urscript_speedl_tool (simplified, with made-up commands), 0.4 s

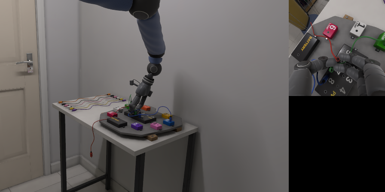R -38 454 1303, -39 92 -1, 29 14 95, 0, tips 0 -11 158, 15 14 161, -15 2 156. Base. Camera 1335, 2 27 96, 100 -6 0

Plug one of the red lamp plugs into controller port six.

speedl(in_tool([-0.001, 0.000, 0.002, 0.00, 0.00, 0.00]), a=5)
rq_move(255)
set_thumb([0.000, 0.023, -0.018])
set_index([0.000, -0.020, -0.014])
set_middle([0.000, -0.018, -0.011])
set_base([0.000, 0.000, 0.000])
